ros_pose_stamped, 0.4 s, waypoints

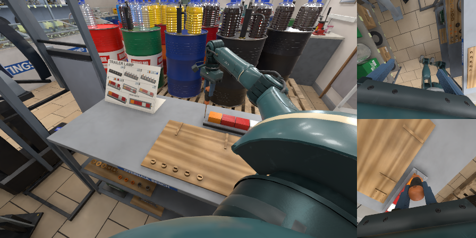R 487 -587 220, -1 0 -100, 98 -20 -1, 31. L 401 361 462, 0 -1 -100, 0 -100 1, 110. Base. Head -40 40. Camera 94 -55 582, 58 -49 -65, -64 -77 0
right_pose: {position: {x: 0.4869, y: -0.5873, z: 0.2197}, orientation: {x: -0.774, y: -0.633, z: 0.004, w: 0.002}}
right_gripper: {position: 0.0309}
left_pose: {position: {x: 0.4009, y: 0.3606, z: 0.4625}, orientation: {x: 1.000, y: -0.001, z: 0.000, w: 0.007}}
left_gripper: {position: 0.1100}
base: {forward: 0.0000, left: 0.0000, turn_left: 0.000}
head: {pan: -0.700, tilt: 0.702}

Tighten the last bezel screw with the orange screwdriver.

right_pose: {position: {x: 0.4867, y: -0.5875, z: 0.2205}, orientation: {x: -0.430, y: -0.903, z: 0.006, w: 0.004}}
right_gripper: {position: 0.0214}
left_pose: {position: {x: 0.4006, y: 0.3606, z: 0.4627}, orientation: {x: 1.000, y: -0.002, z: 0.000, w: 0.007}}
base: {forward: 0.0001, left: 0.0001, turn_left: 0.000}
head: {pan: -0.699, tilt: 0.702}
